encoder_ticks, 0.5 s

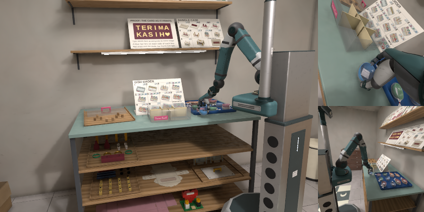R joints -12 29 138 -25 -1, 486 103 59, 1 -1 -100, 97 22 0, 39, tips 15 9 124, 15 83 125, 6 44 66. Torso joints 645. Base. Camera -766 1222 466, 84 -49 -22, -51 -86 -3
1912,2380,3618,1764,2035,39,15,9,124,15,83,125,6,44,66,645,0,0,2048

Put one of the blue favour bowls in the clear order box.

1881,2323,3477,1966,2037,25,16,15,124,16,76,125,6,45,64,645,0,0,2048
